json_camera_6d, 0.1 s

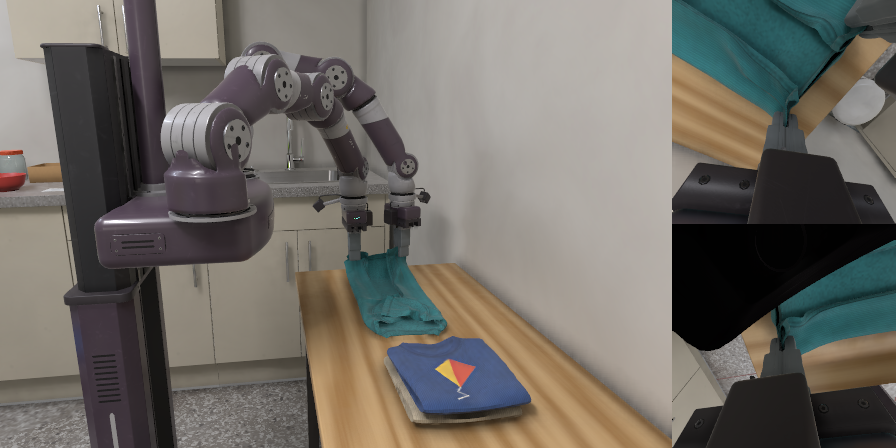R 47 79 1220, 2 97 23, 13 23 -97, 4. L 171 71 1233, 2 97 23, -49 -19 85, 4. Base. Camera 421, -1 -97 -23
{"right": {"position": [0.047, 0.079, 1.220], "rotation": [0.991, -0.054, 0.122, 0.131, 0.227, -0.965], "gripper": 0.004}, "left": {"position": [0.171, 0.071, 1.233], "rotation": [-0.874, 0.129, -0.469, -0.486, -0.187, 0.854], "gripper": 0.004}, "base": [0.000, 0.000, 0.000]}

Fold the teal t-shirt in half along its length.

{"right": {"position": [0.049, 0.059, 1.201], "rotation": [0.991, -0.049, 0.124, 0.131, 0.222, -0.966], "gripper": 0.000}, "left": {"position": [0.172, 0.051, 1.214], "rotation": [-0.886, 0.117, -0.450, -0.464, -0.194, 0.864], "gripper": 0.000}, "base": [0.000, 0.000, 0.000]}
